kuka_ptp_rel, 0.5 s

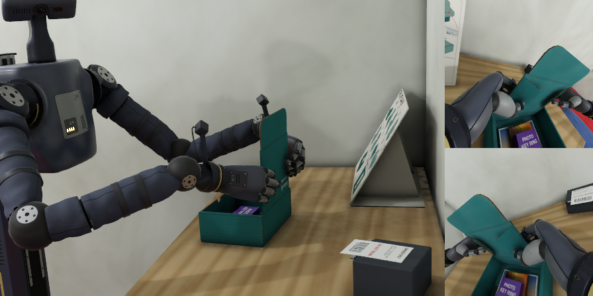R joints 39 36 -39 94 69 -34 58, 638 -79 151, 10 92 -37, 99 -11 0, 8, tips 14 38 122, 21 62 125, 4 62 124, -13 61 122, -27 61 109. L joints 39 20 -19 79 80 -57 28, 654 70 151, -10 -92 -37, -99 11 0, 8, tips 15 -39 122, 21 -62 125, 4 -62 124, -13 -61 122, -27 -61 109. Torso joints 664. Base. Camera 943 -1356 510, -29 93 -21, 96 28 -6

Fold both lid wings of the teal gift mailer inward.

R: PTP_REL {A1 -1.05, A2 1.79, A3 0.72, A4 1.30, A5 1.56, A6 0.14, A7 -0.79}
R: GRIP(38.8)
R: SET_thumb({thumb_x 1.1, thumb_y -22.4, thumb_z 2.9})
R: SET_index({index_x 0.3, index_y 13.2, index_z 0.4})
R: SET_middle({middle_x -0.1, middle_y 12.9, middle_z 1.3})
R: SET_ring({ring_x -0.1, ring_y 13.2, ring_z 0.0})
R: SET_little({little_x 0.0, little_y 14.8, little_z 0.1})
L: PTP_REL {A1 -0.85, A2 1.26, A3 0.96, A4 0.90, A5 1.05, A6 -0.76, A7 -0.45}
L: GRIP(38.1)
L: SET_thumb({thumb_x 0.9, thumb_y 24.2, thumb_z 2.0})
L: SET_index({index_x 0.3, index_y -14.5, index_z 0.3})
L: SET_middle({middle_x -0.1, middle_y -10.4, middle_z 0.3})
L: SET_ring({ring_x 0.2, ring_y -12.7, ring_z 0.0})
L: SET_little({little_x 0.0, little_y -13.8, little_z 0.2})
